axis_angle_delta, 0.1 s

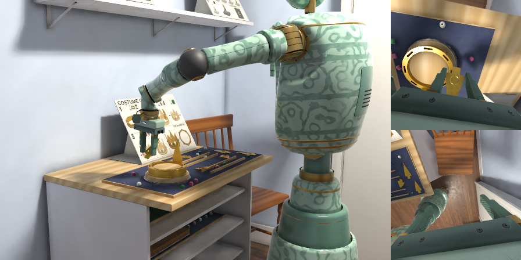R 351 -447 370, 0 0 -100, 0 -100 0, 110. L 505 381 111, 8 -2 -100, 99 -10 8, 43. Base. Camera -443 1532 438, 54 -83 -17, -84 -54 0

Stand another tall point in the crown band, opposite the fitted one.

right position: 0.0 0.0 0.0; rotation: -0.99 -0.16 0.00 0.1
left position: -2.1 2.0 0.7; rotation: -0.98 0.14 0.11 14.6; gripper: 3.3
base: 0.0 0.0 0.0
